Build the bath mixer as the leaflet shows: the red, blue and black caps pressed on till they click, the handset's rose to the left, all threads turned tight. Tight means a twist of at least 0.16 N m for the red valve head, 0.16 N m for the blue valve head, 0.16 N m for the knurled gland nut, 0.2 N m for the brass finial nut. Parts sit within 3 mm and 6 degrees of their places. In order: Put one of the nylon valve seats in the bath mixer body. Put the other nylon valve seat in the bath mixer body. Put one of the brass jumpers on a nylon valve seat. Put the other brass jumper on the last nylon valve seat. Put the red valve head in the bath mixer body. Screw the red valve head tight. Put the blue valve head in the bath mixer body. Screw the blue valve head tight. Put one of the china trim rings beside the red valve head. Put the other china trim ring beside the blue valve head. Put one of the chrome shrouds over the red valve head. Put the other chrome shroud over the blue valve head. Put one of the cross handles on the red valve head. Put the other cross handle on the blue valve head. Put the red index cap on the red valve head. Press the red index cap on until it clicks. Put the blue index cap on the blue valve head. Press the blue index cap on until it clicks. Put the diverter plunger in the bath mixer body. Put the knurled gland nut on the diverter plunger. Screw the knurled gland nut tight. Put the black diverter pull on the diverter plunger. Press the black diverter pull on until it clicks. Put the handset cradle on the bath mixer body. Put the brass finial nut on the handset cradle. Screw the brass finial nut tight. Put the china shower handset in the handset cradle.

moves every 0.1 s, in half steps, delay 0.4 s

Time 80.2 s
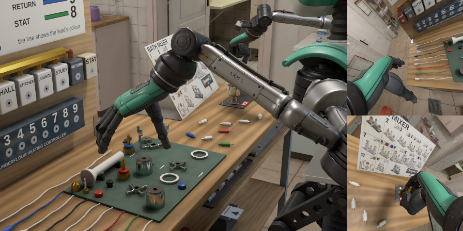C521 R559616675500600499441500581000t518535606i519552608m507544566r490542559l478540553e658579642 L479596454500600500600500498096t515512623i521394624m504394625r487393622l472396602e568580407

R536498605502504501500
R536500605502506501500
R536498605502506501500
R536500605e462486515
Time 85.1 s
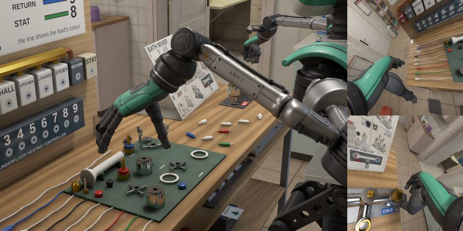C521 R581628738500600499449500586006t518532607i518563608m506544574r490541565l478540559e641577648 L479596454500600500600500498096t515512623i521394624m504394625r487393622l472396602e568579406

hold
hold
hold
B500503500
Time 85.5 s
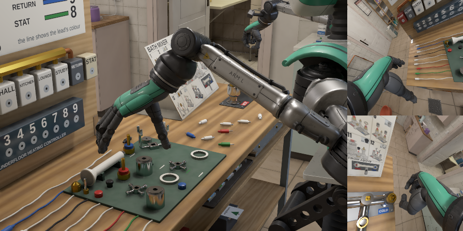C521 R581615738500600500449500586006t518532607i518563608m506544574r490540566l479539559e640575648 L479596454500600500600500498096t515512623i521394624m504394625r487393622l472396602e568579406

B500513500
B500525500
R495492491 B501537500
B501545500
B500550500
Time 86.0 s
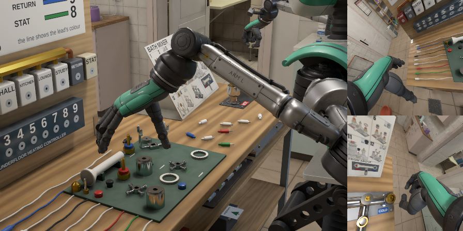C521 R580616738499600499449500586006t518532607i518563608m506544574r490540566l479539559e639575646 L479595454500600500600500498096t515512623i521394624m504394625r487393622l472396602e567579404

B500549500
B501545500
B501537500
B500526500
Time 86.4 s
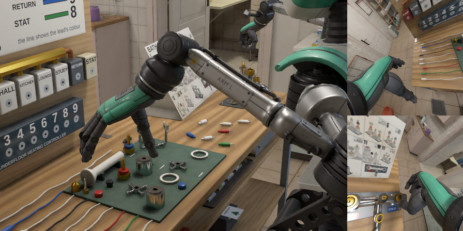C521 R572615723500600499449500586006t518532607i518563608m506544574r490540566l479539559e630575630 L470596438500600500600500498096t515512623i521394624m504394625r487393622l472396602e558579389

B500513500
hold
hold
hold
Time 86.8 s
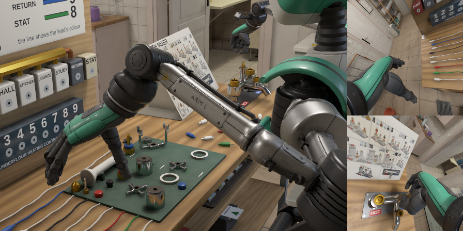C521 R562615707500600500449500586006t518532607i518563608m506544574r490540566l479539559e622575616 L461596422500600500600500498096t515512623i521394624m504394625r487393622l472396602e550579375

hold
hold
Rt500499500i499501501m500500501
Rt500494507i499507509m500500509
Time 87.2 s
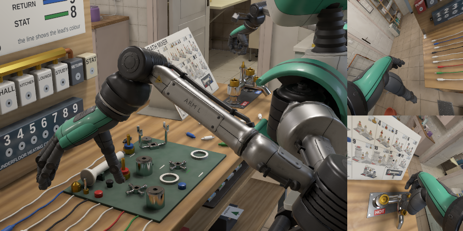C521 R562616706499600499449500586006t518532607i518563608m506544574r490540566l479539559e621575616 L461595422500600500600500498096t515512623i521394624m504394625r487393622l472396602e549579374

Rt500480516i499521516m499509529
Rt498466516i502533514m498535545
Rt500468509i505532506m499556539
Rt499478501i504516500m501550519
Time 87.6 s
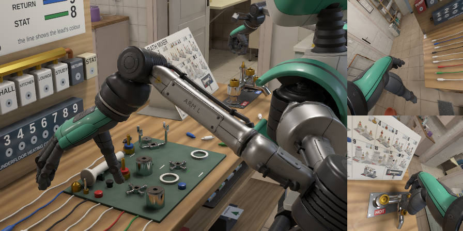C521 R562615705500600500449500586009t518530608i517565612m506543577r490540566l479539559e621575616 L460596421500600500600500498096t515512623i521394624m504394625r487393622l472396602e549579374

Rt498489498i505508499m502529503
Rm502511499
hold
hold
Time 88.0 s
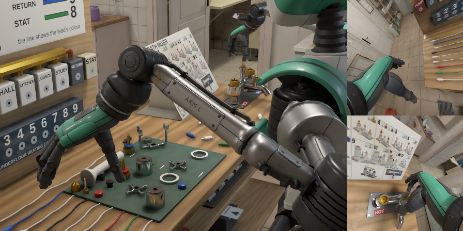C521 R562615706500600499449500586091t517492624i521603625m505595626r490540566l479539559e621575616 L460596421500600500600500498096t515512623i521394624m504394625r487393622l472396602e549579374

Rm500501500
R498500495t500509501i500492501m500496500
R489500478500502500500t500515501i500487501m500490500
R476498458t500516501i500486501m500488500
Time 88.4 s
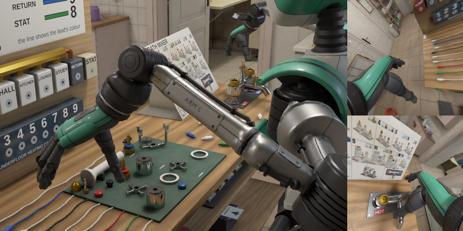C521 R562616706500600499449500586096t515488623i524606624m507606625r490540566l479539559e621575616 L461596422500600500600500498096t515512623i521394624m504394625r487393622l472396602e549579374

R459498434500504500500t500514500i500488500m500488500
R449498417500506500500t500514500i500488500m500488500
R445500407500506500500t500507500i500489500m500488500
R444500404500504500500t500505500i500495500m500488500
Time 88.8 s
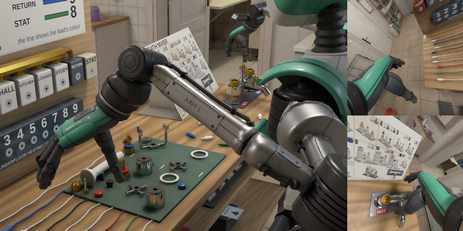C521 R558615699500600500450500586074t515504624i524591626m507595625r490540566l479539559e624575615 L461596422500600500600500498096t515512623i521394624m504394625r487393622l472396602e549579374

R444500404498504499500t500503500i500496500m500495500
R444500404498506499500t500499500i500499500m499500500
R442500403498506499500t500509499i499494499m500496499r500500499l500500499
R442500403498504499500t500502500i500499500m500497500r499500500l500500501
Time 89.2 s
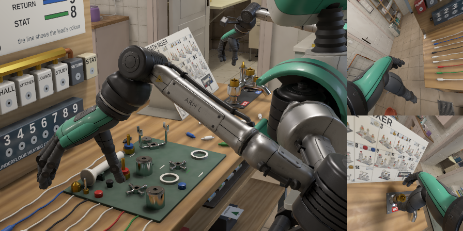C521 R546615679500600501453499588051t515514624i524580625m507580625r490540566l479539559e630576613 L461596421500600500600500498096t515512623i521394624m504394625r487393622l472396602e549579374

R444500404500504500500t500509499i500495499m500495499r500500499l500500499e473488509
R444500404500506500500t500497500i500502500m500500501r500500501l500500501e466484510
R444498404498506499500e458484509
R444500404498506499500t500495501e447488509
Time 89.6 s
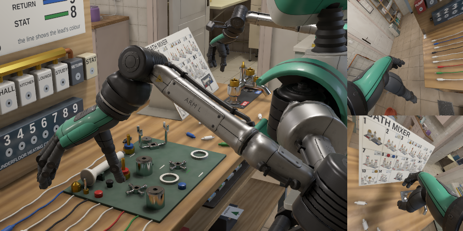C521 R534615659500600500457500590042t515519624i524576625m506577625r490540566l478539559e628576614 L460596421500600500600500498096t515512623i521394624m504394625r487393622l472396602e549579374

R441498405e441486507
R441500405500504500500e431484505
R444500404500506500500e428482502
R444500404498506499500e422484497
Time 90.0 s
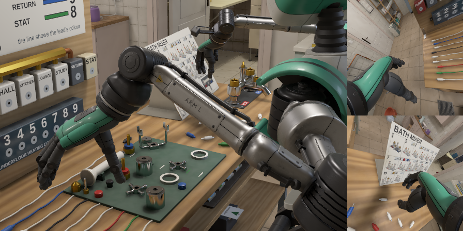C521 R522615638500600500461500592046t515516624i523577625m506577626r490540566l478539560e619573616 L461596421500600500600500498096t515512623i521394624m504394625r487393622l472396602e549579374

R444498404498506499500e413486491
R444500404500506500500e415482486
R444500404500504500500
R442498403500504500500
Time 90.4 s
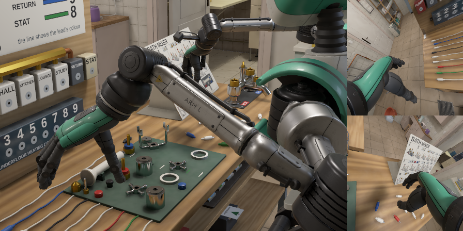C521 R509615617500600500465500594046t515516625i523578625m506577626r490540566l478539560e603570616 L461596421500600500600500498096t515512623i521394624m504394625r487393622l472396602e549579374

R444502404498506499500
R444498404499506502500e411492458
R444498404499504502500e414488451
R444498404500504500500e415492442
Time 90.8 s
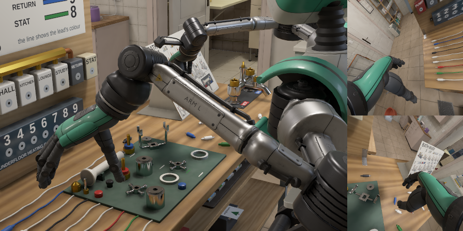C521 R497615596500600500469500595046t515516625i523578625m506577626r490540566l478539560e583567612 L461596421500600500600500498096t515512623i521394624m504394625r487393622l472396602e550578374

R444498404500506500500e413496431
R444498402500506500500e424492427
R446500403500506500500e428482415
R445502405e434490411
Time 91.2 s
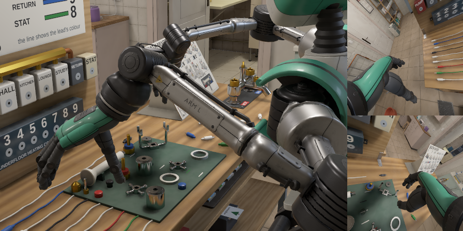C521 R484615576500600500473500596046t515516625i523578625m506577626r490540566l478539560e564565601 L460596422500600500600500498096t515512623i521394624m504394625r487393622l472396602e549580374

R446510409499504502500e439504409
R450526415499506502500e449522413
R458544427e458538423
R467562444499502502500e467550437
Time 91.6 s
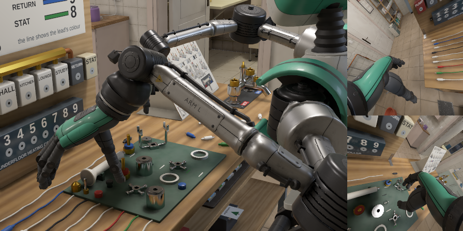C521 R474615557501600500477500597046t515516625i523578625m506577626r490540566l478539560e548563583 L461596421500600500600500498096t515512623i521394624m504394625r487393622l472396602e549579374

R478574463e478560459
R487576480e486564475
R495564491
R499546497
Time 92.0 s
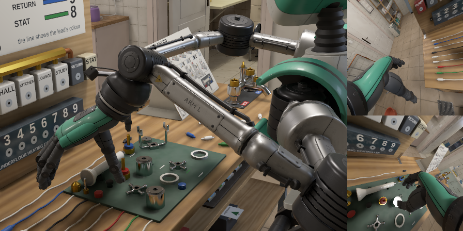C521 R464624541501600500480500598046t515516625i523578625m506577626r490540566l478539560e538570565 L460596421500600500600500498096t515512623i521394624m504394625r487393622l472396602e549579374

R500522500
hold
hold
hold
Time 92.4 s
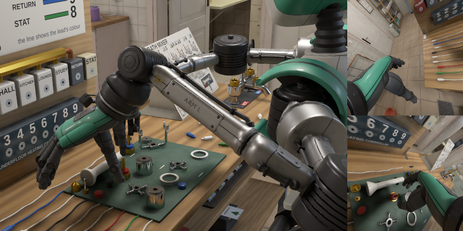C521 R462638538500600500480500598046t515516625i523578625m506577626r490540566l478539560e537580562 L460596422500600500600500498096t515512623i521394624m504394625r487393622l472396602e549579374

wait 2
R501514503500502500500e500518500
R503530503e502532501
R502544505e504534501
R501548503
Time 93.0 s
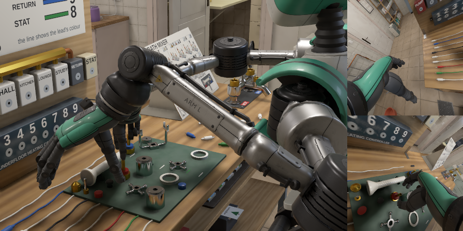C521 R462639538500600500480500598046t515516625i523578625m506577626r490540566l478539560e537581562 L460596421500600500600500498096t515512623i521394624m504394625r487393622l472396602e549579374

R502552501
R501550498e504540491
R500540500
R502528501
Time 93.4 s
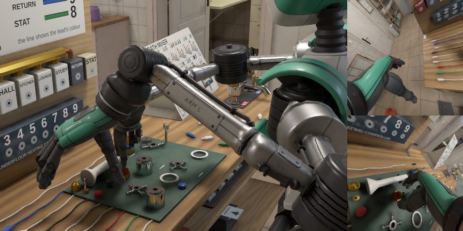C521 R463647539500600500481500598046t515516625i523578625m506577626r490540566l478539560e537587562 L460596421500600500600500498096t515512623i521394624m504394625r487393622l472396602e549579374

hold
hold
hold
R500500500
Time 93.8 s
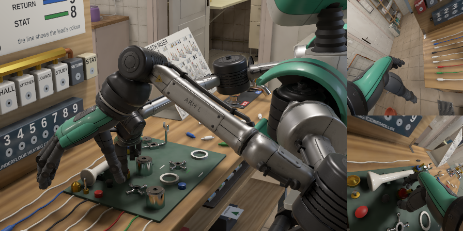C521 R463656539500600500481500598046t515516625i523578625m506577626r490540566l478539560e538594560 L460596421500600500600500498096t515512623i521394624m504394625r487393622l472396602e549579374

Rt500504500i500498501m500496500
Rt500510500i500492501m500491500
Rt500513500i500488500m500488500
Rt500505500i500493500m500494500
Rt500501499i500498499m500498499
Rt500507498i500497499m500496498r500500499l501500499
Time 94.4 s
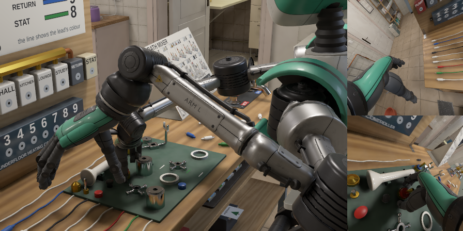C521 R463657539500600500481500598042t515518625i523576626m506575626r490540566l478539560e538594560 L460596421500600500600500498096t515512623i521394624m504394625r487393622l472396602e549579374

Rt501515496i499494498m500493497r500500497l501500497
Rt501518495i499492498m500491497
R500496500r500500497l501500497
R500486500i499492498r500500497
R500472500r500500497l500500498
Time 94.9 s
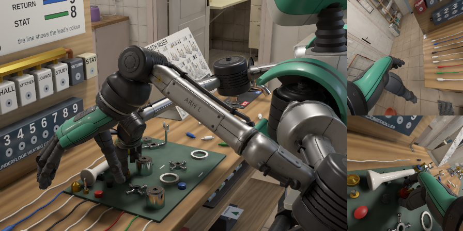C521 R463657539500600500481500598029t515524624i524568625m506568626r490540566l479539559e538594560 L460596421500600500600500498096t515512623i521394624m504394625r487393622l472396602e549579374

R502452501m499490496r500500497l500500498
R502434501
R500420500r500501497l500501498
R500416500
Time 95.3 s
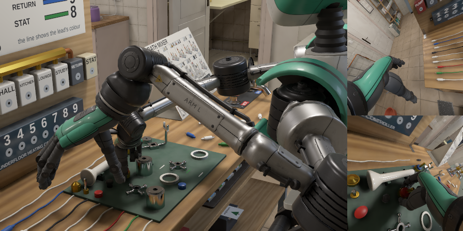C521 R463655539500600500481500598027t515526624i524568625m507568626r490540562l479539556e538593561 L460596421500600500600500498096t515512623i521394624m504394625r487393622l472396602e549579374

R500412500e498454506
R500412500m500491497r500501498l500501498e496444500
R500414500e497440497
R500422500e499438493
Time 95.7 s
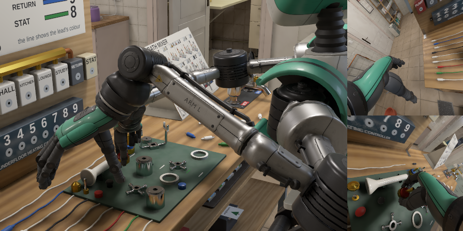C521 R463640539500600500481500598027t515525624i524568625m506568625r490540559l479540553e537586563 L460596421500600500600500498096t515512623i521394624m504394625r487393622l472396602e549579374

R500438500r499501499e499448491
R500456500e500468494
R500476500e498488495
Re499494497
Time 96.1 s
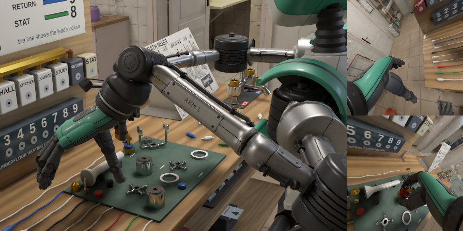C521 R463620539500600500481500598027t515525624i524568625m506568625r490542556l478541551e537573563 L460596421500600500600500498096t515512623i521394624m504394625r487393622l472396602e549579374

hold
hold
hold
B500498500
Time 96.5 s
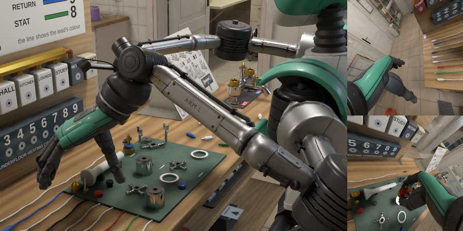C521 R462614539500600500481500598027t515525624i524568625m506568625r490542556l478541551e537569562 L460596421500600500600500498096t515512623i521394624m504394625r487393622l472396602e549579374

B500492500
B500484500
R504498506500502500500 B500475500
B500467500
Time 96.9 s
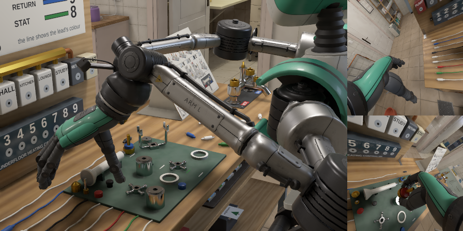C521 R463614539500600500481500598027t515525624i524568625m506568625r490542556l478541551e538569563 L460596421500600500600500498096t515512623i521394624m504394625r487393622l472396602e549579374

B501459500
B501452500
B500446500
R503498503 B500442500
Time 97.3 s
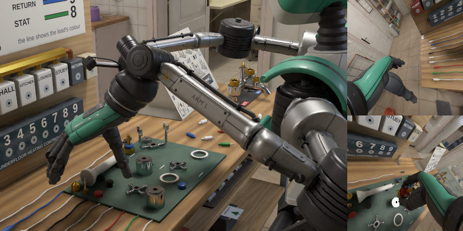C521 R467614548500600500482500598027t515525624i524568625m506568625r490542556l478541551e542569571 L465596430500600500600500498096t515512623i521394624m504394625r487393622l472396602e554579383

B501437500
B501434500
B500432500
B500432500
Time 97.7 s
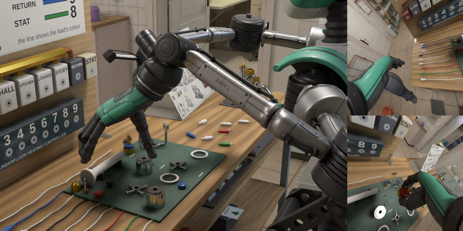C521 R480614571500600500482500598027t515525624i524568625m506568625r490542556l478541551e553569591 L478596453500600500600500498096t515512623i521394624m504394625r487393622l472396602e565579403

B501433500
B501435500
B501437500
B500441500
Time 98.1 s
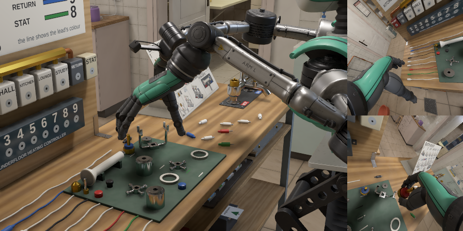C521 R493615594500600500482500598027t515525624i524568625m506568625r490542556l478541551e568569616 L491596476500600500600500498096t515512623i521394624m504394625r487393622l472396602e579579428

B500446500
B500453500
B501460500
B501467500
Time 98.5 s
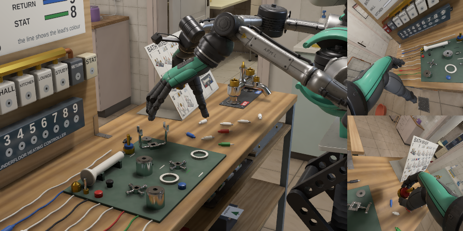C521 R507615620500600500482500598027t515525624i524568625m506568625r490542556l478541551e581569640 L505596503500600500600500498096t515512623i521394624m504394625r487393622l472396602e592579452

B500475500
B500483500
hold
hold
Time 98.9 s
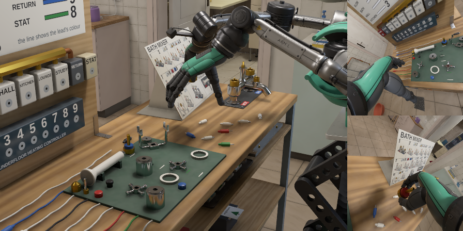C521 R515614633500600500482500598027t515525624i524568625m506568625r490542556l478541551e589569656 L513596516500600500600500498096t515512623i521394624m504394625r487393622l472396602e601579468

hold
hold
hold
hold
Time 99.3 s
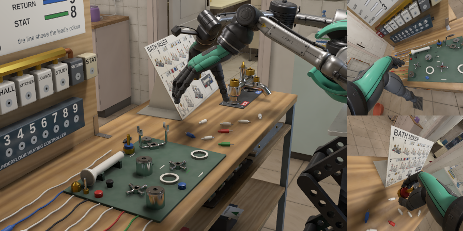C521 R517614637500600500482500598027t515525624i524568625m506568625r490542556l478541551e591569660 L515596520500600500600500498096t515512623i521394624m504394625r487393622l472396602e603579472

hold
hold
hold
hold
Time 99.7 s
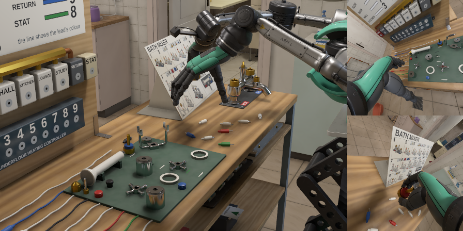C521 R517614637500600500482500598027t515525624i524568625m506568625r490542556l478541551e591569660 L514596519500600500600500498096t515512623i521394624m504394625r487393622l472396602e603579472

R506498507500488500500
R511498515500474500500
R517498526500458500500
R523498535500446500500
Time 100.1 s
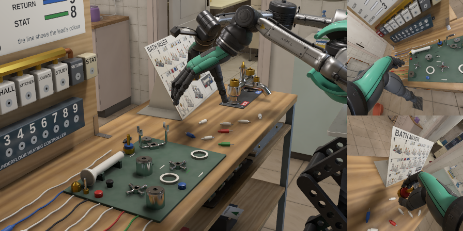C521 R516615637500600500481500598027t515525624i524568625m506568625r490542556l478541551e591569660 L514596519500600500600500498096t515512623i521394624m504394625r487393622l472396602e603579472

R526498538498440499500
R526498538498436499500e557492589
R526498538498434499500
R526498536500434500500
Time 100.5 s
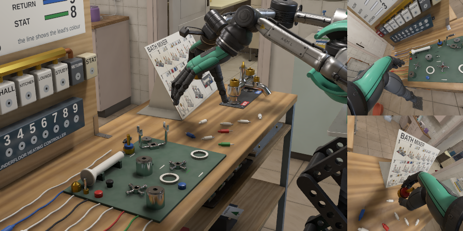C521 R520614643500600501449499586027t515525624i524568625m506568625r490542556l478541551e597568674 L514596519500600500600500498096t515512623i521394624m504394625r487393622l472396602e603579472

R526500538500436500500
R526498538498436499500
R528498539499434497500
R528498539498434499500e569514547
